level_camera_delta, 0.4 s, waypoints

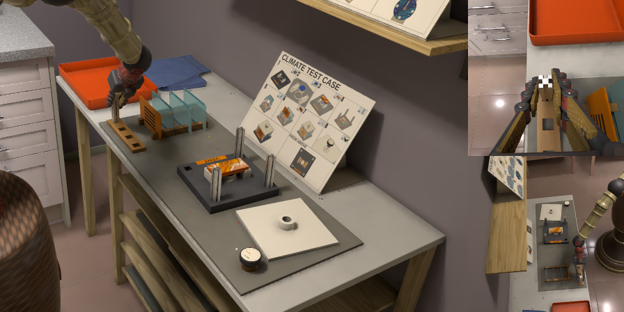R -325 741 1520, -36 75 56, 85 1 53, 19. Camera 836, 4 52 86, 100 -7 0

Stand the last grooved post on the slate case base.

R505475495500501499491
